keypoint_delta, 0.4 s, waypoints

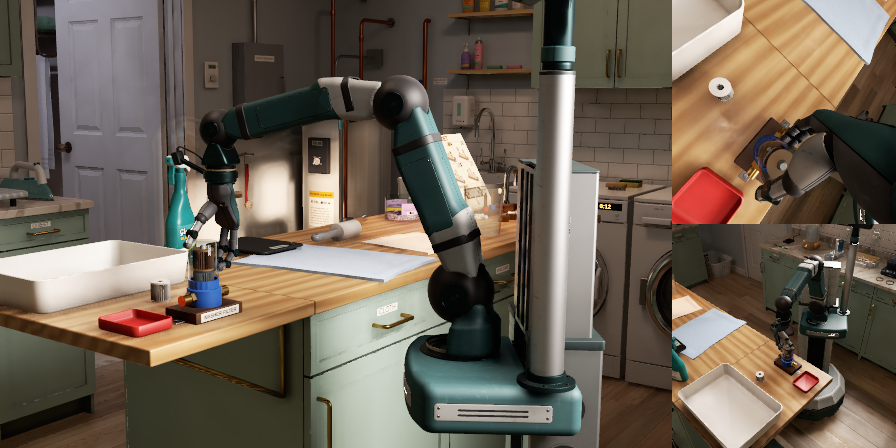R -250 305 1661, -37 80 -47, 50 60 63, 71, tips 16 3 125, 21 89 126, 4 89 125. Base. Camera 425, 0 15 99, 100 0 0

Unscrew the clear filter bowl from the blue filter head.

R435500512682510472562490474t497507500i501495501m501498500 B500500501
